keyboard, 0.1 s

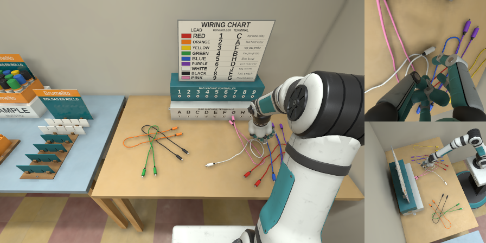R 385 657 543, 31 93 17, 71 -11 -70, 25, tips 0 22 112, 35 -11 147, 22 30 148, -1 2 128, 21 10 85. Base. Head 0 45. Camera 1557, 0 71 71, 100 0 0

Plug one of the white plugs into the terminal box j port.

> z3 index -2 1 1 middle -2 -3 0 ring 1 -1 -1
